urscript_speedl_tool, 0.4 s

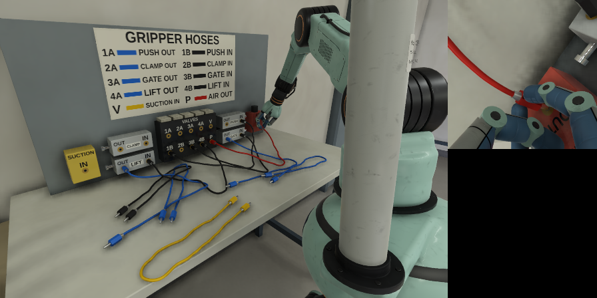R 193 340 1134, -29 89 35, -56 -45 69, 19, tips 0 29 103, 12 3 143, -11 3 144. Base. Camera 413, 0 37 93, 100 1 0

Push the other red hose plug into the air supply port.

speedl(in_tool([-0.004, 0.015, -0.019, 0.00, 0.04, -0.07]), a=5)
rq_move(248)
set_thumb([0.000, 0.000, 0.000])
set_index([0.000, 0.000, 0.000])
set_middle([0.000, 0.000, 0.000])
set_base([0.000, 0.000, 0.000])
